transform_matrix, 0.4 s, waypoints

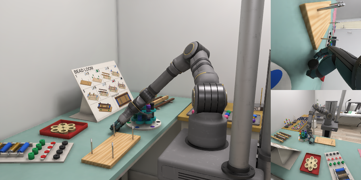R 518 -164 20, 62 -17 -76, 19 98 -7, 45, tips 13 10 105, 17 68 105, 3 68 105. Base. Camera -102 894 501, 43 -87 -23, -90 -44 -1
matrix: -0.759 0.190 0.623 0.518 0.102 0.979 -0.175 -0.164 -0.643 -0.069 -0.762 0.020; gripper: 0.045; thumb: 0.013 0.010 0.105; index: 0.017 0.068 0.105; middle: 0.003 0.068 0.105
base: 0.000 0.000 0.000

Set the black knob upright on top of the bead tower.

gripper: 0.035; thumb: 0.013 0.015 0.105; index: 0.017 0.063 0.105; middle: 0.003 0.063 0.105
